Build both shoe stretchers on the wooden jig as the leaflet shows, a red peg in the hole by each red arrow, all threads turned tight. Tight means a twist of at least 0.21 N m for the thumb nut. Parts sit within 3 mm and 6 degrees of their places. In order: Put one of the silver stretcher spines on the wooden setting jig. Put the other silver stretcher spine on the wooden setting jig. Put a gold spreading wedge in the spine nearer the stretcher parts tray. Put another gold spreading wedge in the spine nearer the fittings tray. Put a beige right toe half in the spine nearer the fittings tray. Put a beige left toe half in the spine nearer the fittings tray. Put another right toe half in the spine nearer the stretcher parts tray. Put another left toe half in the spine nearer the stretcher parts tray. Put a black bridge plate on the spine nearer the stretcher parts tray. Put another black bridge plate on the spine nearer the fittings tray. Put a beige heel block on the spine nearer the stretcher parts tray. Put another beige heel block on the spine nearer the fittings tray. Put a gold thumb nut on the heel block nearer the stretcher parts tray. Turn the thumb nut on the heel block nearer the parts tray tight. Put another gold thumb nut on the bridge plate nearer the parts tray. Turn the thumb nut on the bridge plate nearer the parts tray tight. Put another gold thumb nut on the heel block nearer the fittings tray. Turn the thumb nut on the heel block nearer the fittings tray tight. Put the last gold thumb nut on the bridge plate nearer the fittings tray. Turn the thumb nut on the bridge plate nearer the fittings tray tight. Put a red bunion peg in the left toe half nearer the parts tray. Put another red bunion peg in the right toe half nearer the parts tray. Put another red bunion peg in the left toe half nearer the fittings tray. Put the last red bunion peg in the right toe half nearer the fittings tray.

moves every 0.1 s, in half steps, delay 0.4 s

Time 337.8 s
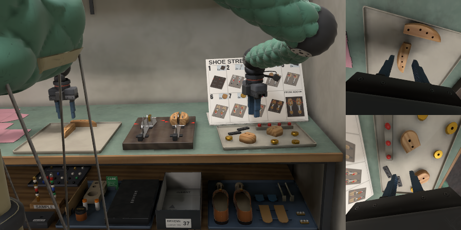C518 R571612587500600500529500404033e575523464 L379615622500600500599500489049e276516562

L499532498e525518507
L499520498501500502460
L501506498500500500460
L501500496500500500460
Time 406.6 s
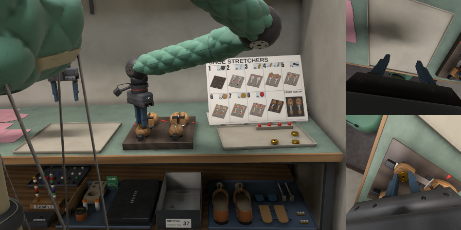C518 R463614579500600500456500590025e553525496 L387592603500600500600500490070e271508562

R501498498500612500500e475548478
R501498498500612500500
R501498498500614500500
R499498498500614500500
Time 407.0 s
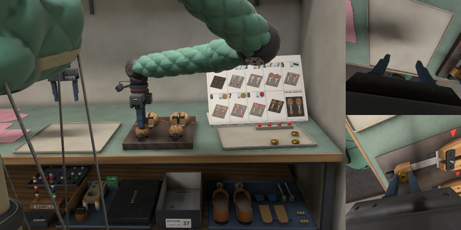C518 R463614579500600500540500592025e550536490 L387592603500600500600500490070e271508562

R499498498500614500500e464548477
R499498498500614500500
R499498498502614499500
R501498498502610499500
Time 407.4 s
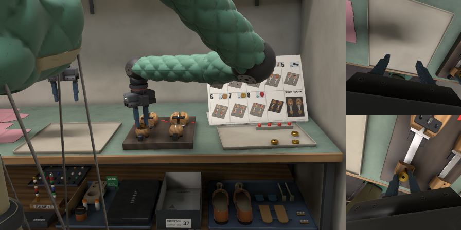C518 R463614579500600500595500531025e545547483 L387592603500600500600500490070e271508563

R501498498500612500500e449550475
R499498498500616500500
R499498498502612499500
R499498498502612499500e433550476
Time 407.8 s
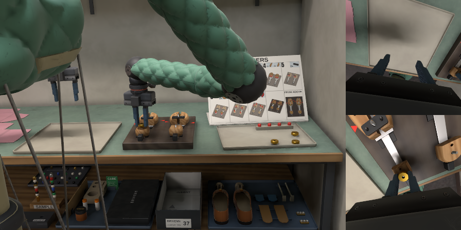C518 R463614579500600500586500449025e537558476 L387592603500600500600500490070e271508563

R499498498500614500500
R499498498500612500500e423546479
R499498498500606500500
R499498498500582500500
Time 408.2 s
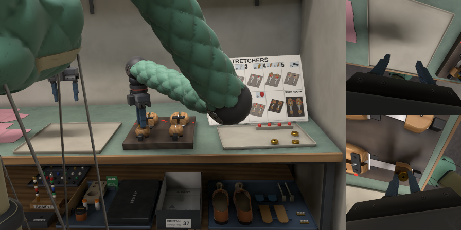C518 R463614579500600500516500401025e524570468 L387592603500600500600500490070e271508563

R499498498500550500500
R499498498500522500500
hold
hold
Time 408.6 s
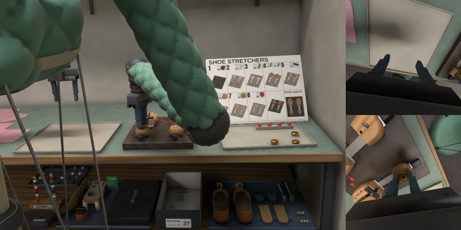C518 R463614579500600500441500420025e509579462 L387592603500600500600500490070e271508563

hold
R501498498500498500510
R501498498500498500509
hold
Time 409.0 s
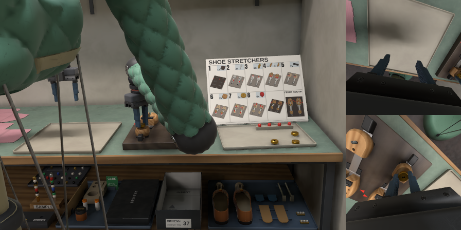C518 R463614579500600500429500430025e506580461 L387592603500600500600500490070e271508563

hold
R501498498500492500500e508490514
R499498498500452500500e541474526
R499496498502406499500
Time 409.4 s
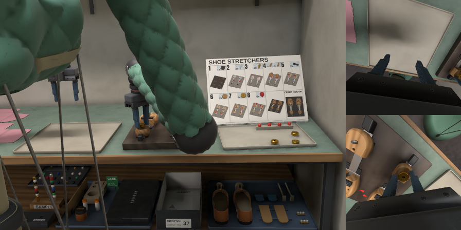C518 R463614579500600500429500429034e506580461 L387592603500600500600500490070e271508563

R503496497502384499500
R503496497500382500500e575446545
R501496498498380501500
R499496498499382502500e561442547
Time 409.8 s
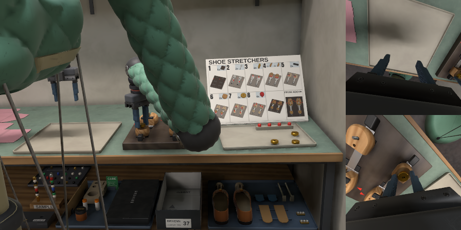C518 R462614579500600500449500414034e515575464 L387592603500600500600500490070e271508563

R499496498499382502500
R501496498500380500500
R501496498500382500500e544442545
R501496498499382502500
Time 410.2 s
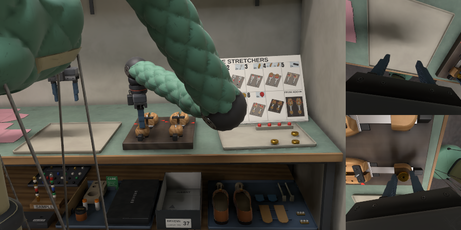C518 R463614579501600500535500406034e531564472 L388592603500600500600500490070e271508563

R501496498499380502500
R501496498500384500500
R501496498500382500500e525444545
R499496498498380501500
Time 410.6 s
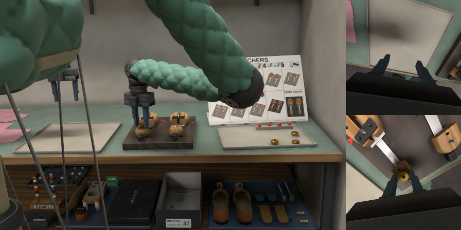C518 R463614579501600500595499469034e542551480 L387592603500600500600500490070e271508563

R501496498500382500500
R501496498500382500500
R501496498500380500500e512446540
R501496498498384501500
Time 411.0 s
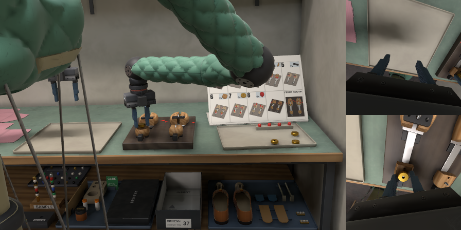C518 R463614579501600500584499554034e548540488 L387592603500600500600500490070e271508563

R501496498498382501500
R499496496500382500500
R499496498501386502500
R501496498500388500500e500454537
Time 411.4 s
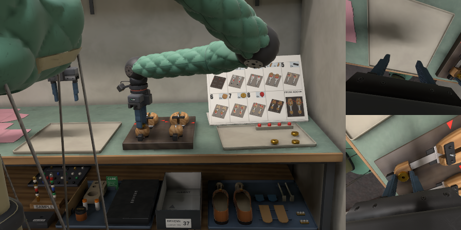C518 R463614579501600500510500600034e552528495 L387592603500600500600500490070e271508563

R501496498500388500500
R501496498500390500500
R501496498498412501500
R501496498500446500466
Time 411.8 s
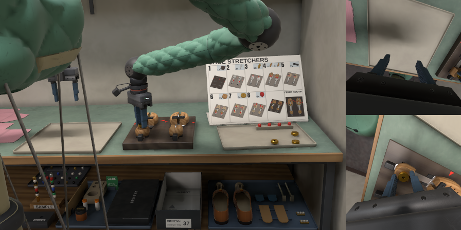C518 R463614579500600500430500571034e554518501 L387592603500600500600500490070e271508562

R501498496500472500500
hold
hold
R499496498501504502500
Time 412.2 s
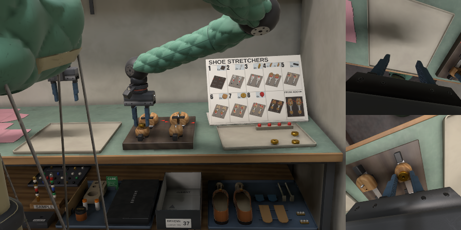C518 R463614579500600500400501508034e555511505 L387592603500600500600500490070e271508563

R499498498501540502500
R499498498500584500500e490532488
R501498498500608500500
R501498498501612502500
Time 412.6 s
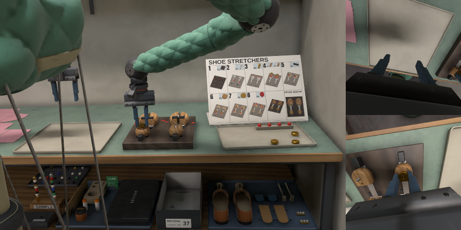C518 R463614579501600500400501500025e555511506 L387592603500600500600500490070e271508562

R501498498501614502500
R501498498502612499500e486546479
R501498498502612499500
R499498498500616500500
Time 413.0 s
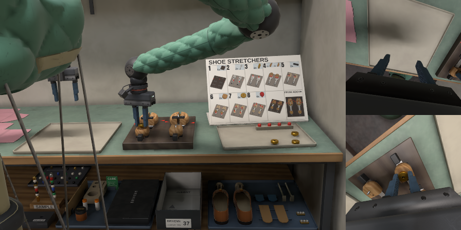C518 R463614579500600500419500559025e554519501 L387592603500600500600500490070e271508562

R499498498500618500500
R499500498502620499500e477550478
R501500498502620499500
R499498498500618500500
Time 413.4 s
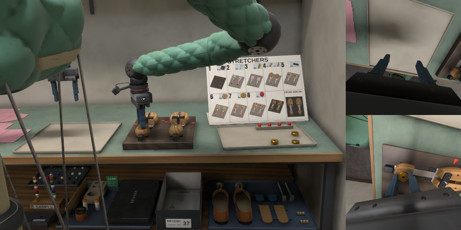C518 R463614579500600500491500600025e552529494 L387592603500600500600500490070e271508562

R499498498500616500500
R501500498502620499500e466552475
R501498498502618499500
R499498498500618500500
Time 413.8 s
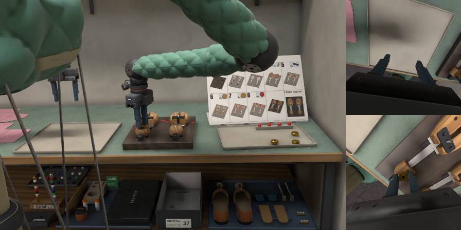C518 R463614579500600500572500570025e548540487 L387592603500600500600500490070e271508562

R499500498500618500500
R501500498500616500500e451552475
R499498498500618500500
R499498498500618500500
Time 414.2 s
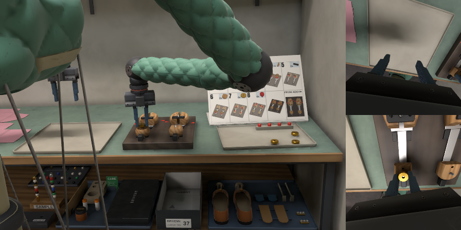C518 R463614579500600500599500487025e541552479 L387592603500600500600500490070e271508563

R499498498500620500500e434554475
R499498498500620500500
R499500498499618498500
R499500498499618498500e417546478
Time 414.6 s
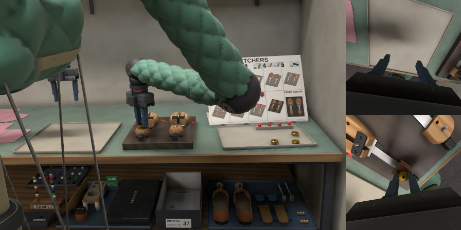C518 R463614579500600500553500415025e531564472 L387592603500600500600500490070e271508563

R499498498500598500500
R499498498500568500500
R499498498500534500500
R499500498500514500500
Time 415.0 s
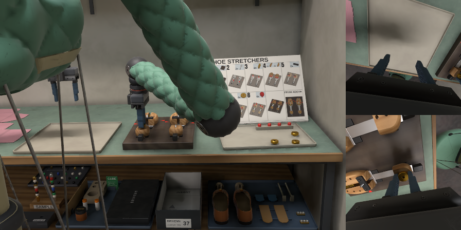C518 R463614579500600500467500406025e515575464 L387592603500600500600500490070e271508563

hold
hold
R499498498500498500510
R499498498500498500509
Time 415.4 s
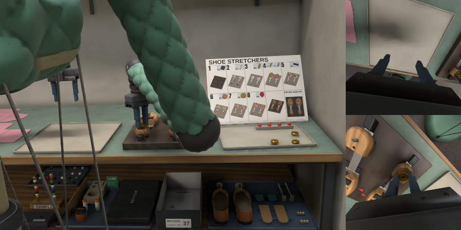C518 R463614579500600500429500429025e507579461 L387592603500600500600500490070e271508563

hold
hold
R499498498500474500500e522486519
R501496498500426500500
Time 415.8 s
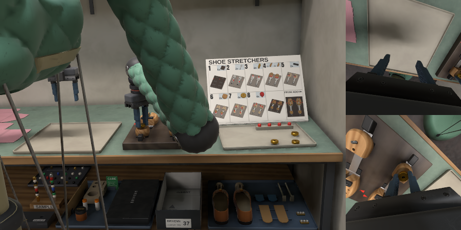C518 R463614579500600500429500429035e507579462 L387592603500600500600500490070e271508563

R503496497500392500500e578452540
R503496497500382500500
R502496499501382502500e571444544
R499496498501380502500
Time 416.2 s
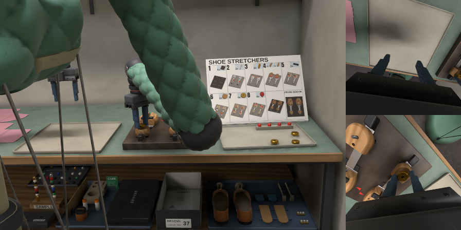C518 R463614579500600500449500414034e513577464 L387592603500600500600500491070e271508563

R501496498500380500500
R501496498498382501500e551440548
R501494498498380501500
R501496498499380502500
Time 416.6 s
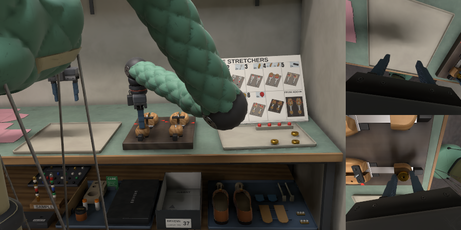C518 R463614579501600500535500406034e530565471 L388592603500600500600500490070e271508563

R501496498499382502500
R501496498500382500500e532442545
R501496498500382500500
R501496498500380500500
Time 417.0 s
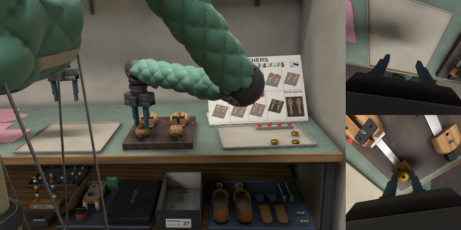C518 R463614579501600500595499469034e541553479 L387592603500600500600500490070e271508563

R501496498498382501500
R501496498498384501500e516448541
R501496498501384502500
R501496498501382502500
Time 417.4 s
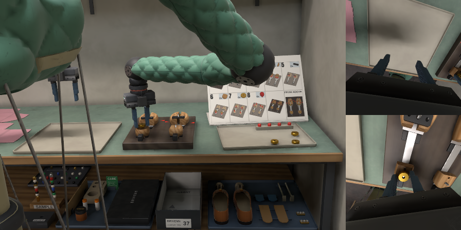C518 R463614579501600500583499555034e548541487 L387592603500600500600500490070e271508563

R501496498500380500500
R499496498500382500500e502450541
R499496496500386500500
R501496498500386500500
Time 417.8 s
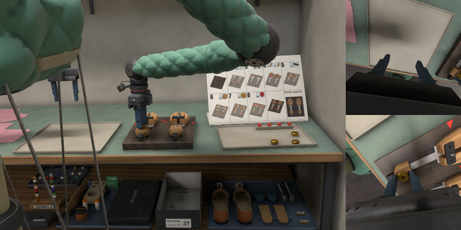C518 R463614579500600500510500600034e552530494 L387592603500600500600500490070e271508563

R501498496500386500500
R501496498500386500500
R501496498500398500500e494458535
R501496498500430500500
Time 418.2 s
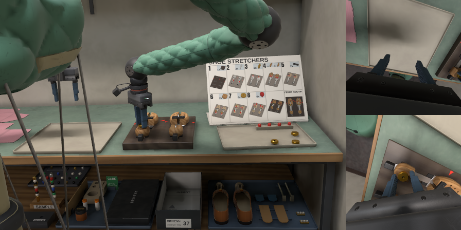C518 R463614579500600500430500571034e554519500 L387592603500600500600500490070e271508562

R501496498500458500466
hold
R499498496500496500500
hold
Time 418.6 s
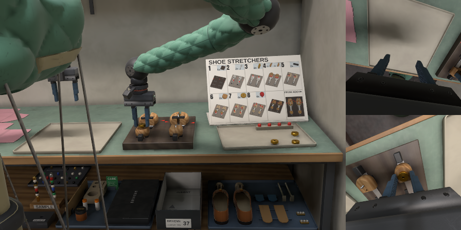C518 R463614579500600500400500508034e555510506 L387592603500600500600500490070e271508562

hold
R501498498
R501498498500518500500
R501498498500562500500
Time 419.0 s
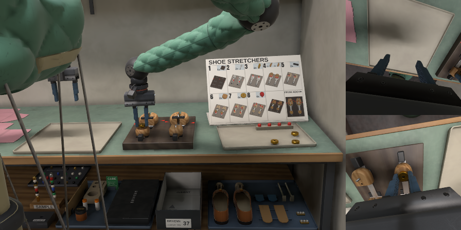C518 R463614579500600500400500500025e555510506 L387592603500600500600500490070e271508562

R501500498500598500500
R501500498500612500500
R501500498500612500500
R501500498500614500500e488546479
R501500498500612500500
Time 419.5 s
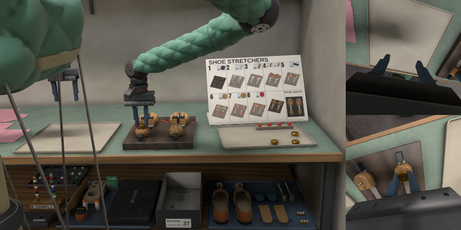C518 R463614579500600500405500530025e555515503 L387592603500600500600500490070e271508562

R499500498500616500500
R499500498500618500500
R501500498500618500500e478550475
R501500498500618500500
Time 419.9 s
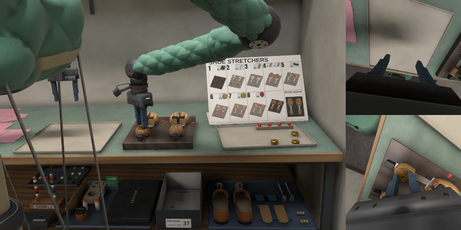C518 R463614579500600500459500591025e553524497 L387592603500600500600500490070e271508562

R499500498502618499500
R499500498502618499500e472552475
R499500498500618500500
R501500498500616500500
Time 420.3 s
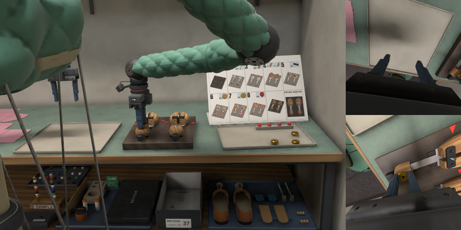C518 R463614579500600500545500589025e550535490 L387592603500600500600500490070e271508562

R501500498502618499500
R499500498502620499500e457554475
R499500498500618500500
R499500498500616500500
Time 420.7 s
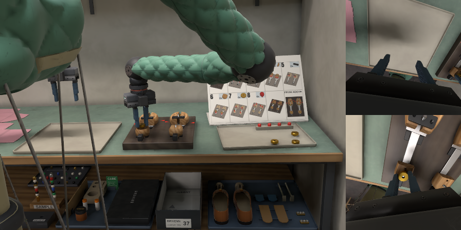C518 R463614579500600500598500521025e545547483 L387592603500600500600500490070e271508563

R499500498500618500500e442554473
R499500498500618500500
R499500498500618500500
R499500498500618500500e426552476
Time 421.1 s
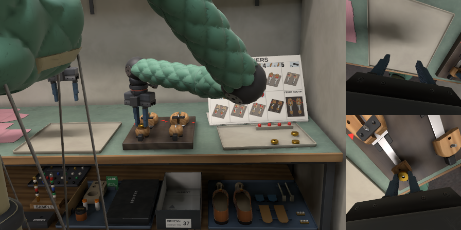C518 R463614579500600500577500437025e536559475 L387592603500600500600500490070e271508563

R499500498500618500500
R499500498500612500500e419546480
R499500498500586500500
R499500498500552500500
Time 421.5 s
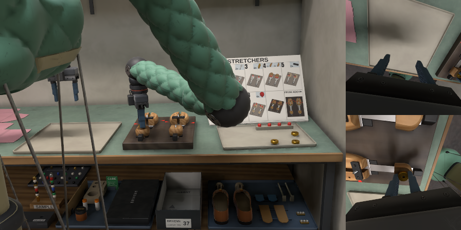C518 R463614579500600500499500400025e522571467 L387592603500600500600500490070e271508563

R499500498500522500500
R499500498500508500500
hold
hold
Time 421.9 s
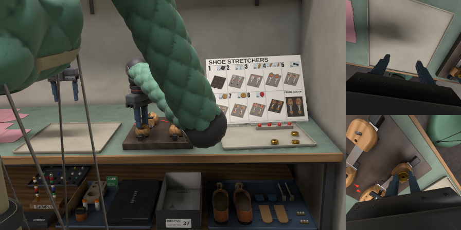C518 R463614579500600500434500425025e509579462 L387592603500600500600500490070e271508563

R499500498500498500510
R499500498500498500509
hold
hold
